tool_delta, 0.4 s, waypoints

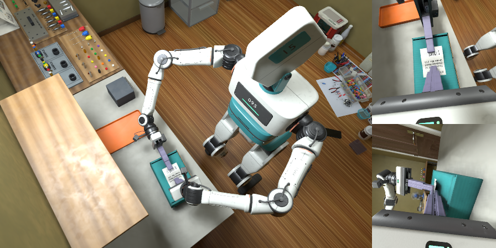R -22 1238 404, 47 21 -86, -10 98 18, 0. L 14 1239 341, -24 86 44, 88 0 48, 0. Base. Camera 2120, 4 89 46, 100 -4 0

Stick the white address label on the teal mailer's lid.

R500500499500500501513 L496500505500499500500 B500500500
